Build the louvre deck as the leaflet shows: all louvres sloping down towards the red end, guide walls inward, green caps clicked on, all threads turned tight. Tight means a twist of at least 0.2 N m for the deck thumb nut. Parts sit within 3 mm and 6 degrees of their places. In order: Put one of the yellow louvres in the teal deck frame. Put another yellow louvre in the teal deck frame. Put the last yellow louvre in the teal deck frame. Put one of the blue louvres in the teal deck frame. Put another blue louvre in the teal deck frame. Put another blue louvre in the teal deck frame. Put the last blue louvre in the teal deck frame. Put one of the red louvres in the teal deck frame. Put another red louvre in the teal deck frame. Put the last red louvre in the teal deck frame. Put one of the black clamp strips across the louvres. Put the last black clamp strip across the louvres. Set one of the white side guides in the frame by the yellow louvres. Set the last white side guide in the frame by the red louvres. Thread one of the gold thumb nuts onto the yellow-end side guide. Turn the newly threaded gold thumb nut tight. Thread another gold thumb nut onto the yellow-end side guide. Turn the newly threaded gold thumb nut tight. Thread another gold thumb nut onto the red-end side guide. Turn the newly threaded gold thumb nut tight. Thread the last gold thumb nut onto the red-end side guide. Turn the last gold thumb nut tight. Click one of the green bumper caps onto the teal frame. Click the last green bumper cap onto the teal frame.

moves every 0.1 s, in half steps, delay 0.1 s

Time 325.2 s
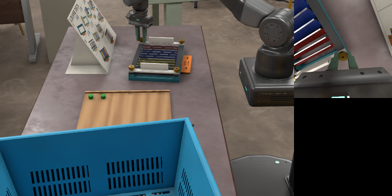C532 R493730745500600500414500551024e544620687

R501498498500614500500
R501498498500614500500
R501498498500614500500
R501498498500614500500
R501498498500616500500
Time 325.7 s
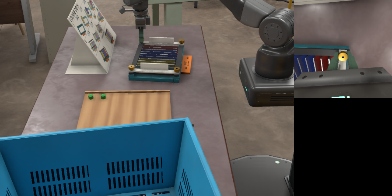C532 R492730745500600500511500599024e544620687

R501498498500616500500
R501498498500614500500
R501498498500614500500
R501498498500614500500
R501498498500614500500
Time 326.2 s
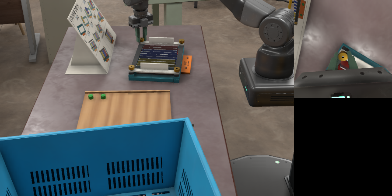C532 R493730745500600500592500539024e544620687

R501498498500614500500
R501498498500614500500
R501498498500614500500
R500498497500614500500
R500498497500614500500
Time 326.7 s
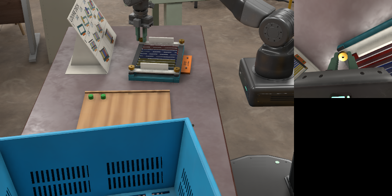C532 R493730745500600500580500440024e544620687

R500498497500614500500
R501498498500614500500
R501498498500616500500
R501498498500608500500
R501498498500568500500
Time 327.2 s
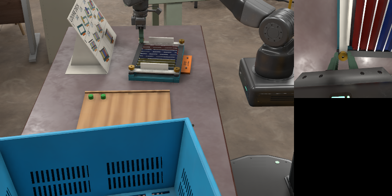C532 R493730745500600500488500401024e544620687

hold
R501498498500504500500
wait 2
R500498497500500500510
R500498497500500500509
hold
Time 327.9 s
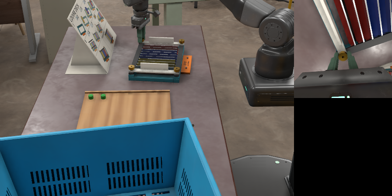C532 R493730745500600500459500409024e544620687

hold
hold
R503498500
R503498500500492500500
R503498500500456500500
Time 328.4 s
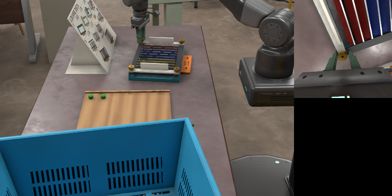C532 R492730745500600500459500409033e544621687

R502498497499418502500
R502498497499398502500
R503496500500394500500
R501496498502392501500
R501498498500392500500
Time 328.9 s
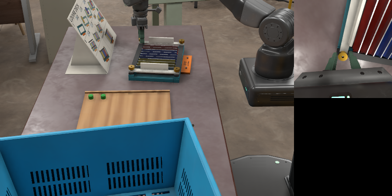C532 R492730745500600499527499404033e544620687

R501498498500394500500
R501498498500394500500
R502498497500392500500
R502498497500392500500
R501498498500394500500
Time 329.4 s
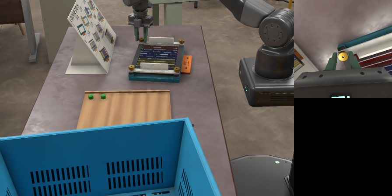C532 R492730745500600500595500470033e544620687

R503496500500394500500
R503496500500392500500
R501498498500392500500
R501498498500394500500
R501498498500394500500
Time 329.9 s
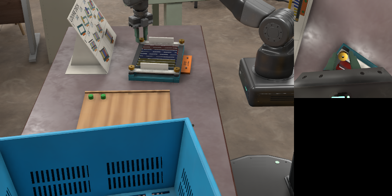C532 R492730745500600500578500562033e544620687

R501496498500394500500
R501498498500392500500
R501498498500392500500
R503498500500400500500
R504496498500438500500
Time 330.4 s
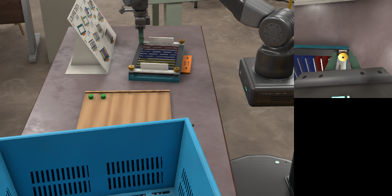C532 R492730745500600500491500600033e544620687

R502498497502476501500
hold
R501498498500500500467
hold
hold
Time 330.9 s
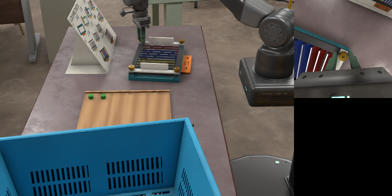C532 R492730745500600500464500593033e544620686

hold
R501498498500508500500
R501498498500544500500
R501498498500584500500
R501498498500604500500
